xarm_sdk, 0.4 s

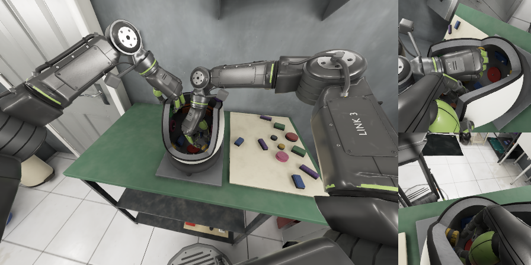R 434 -116 138, -12 -34 -93, -39 88 -28, 8, tips 15 30 124, 15 63 125, 7 43 74, -10 40 66, -21 39 60. L 534 -21 250, 42 1 -91, 46 86 22, 26, tips 10 -23 123, 25 -64 126, 3 -63 126, -10 -43 56, -22 -41 51. Base. Camera 106 -20 506, 71 -18 -68, -24 -97 0
right.set_servo_cartesian([433.8, -116.3, 138.5, -163.5, -13.6, -160.0])
right.set_gripper_position(73)
right.move_thumb(14.9, 29.7, 124.1)
right.move_index(15.2, 62.7, 125.3)
right.move_middle(6.7, 43.0, 73.8)
right.move_ring(-9.7, 40.2, 66.0)
right.move_little(-21.4, 38.7, 59.6)
left.set_servo_cartesian([534.0, -21.3, 249.9, 166.2, 20.7, 147.1])
left.set_gripper_position(230)
left.move_thumb(9.9, -22.6, 123.2)
left.move_index(25.4, -63.7, 125.7)
left.move_middle(3.2, -63.4, 125.7)
left.move_ring(-10.2, -42.7, 55.7)
left.move_little(-21.8, -41.4, 51.2)
base.move(0.0, 0.0, 0.0)

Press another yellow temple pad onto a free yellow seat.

right.set_servo_cartesian([433.7, -116.4, 138.5, -163.5, -13.6, -160.0])
right.set_gripper_position(0)
right.move_thumb(15.0, 35.6, 124.1)
right.move_index(16.5, 55.4, 125.4)
right.move_middle(6.6, 43.0, 74.0)
right.move_ring(-9.8, 40.1, 65.4)
right.move_little(-21.2, 38.7, 59.6)
left.set_servo_cartesian([532.7, -22.1, 247.8, 165.9, 20.5, 146.6])
left.set_gripper_position(98)
left.move_thumb(20.9, -76.2, 93.6)
left.move_index(20.3, -39.6, 115.7)
left.move_middle(5.3, -38.7, 112.7)
left.move_ring(-10.6, -42.1, 55.8)
left.move_little(-21.1, -40.6, 52.1)
base.move(-0.2, -0.1, 0.0)
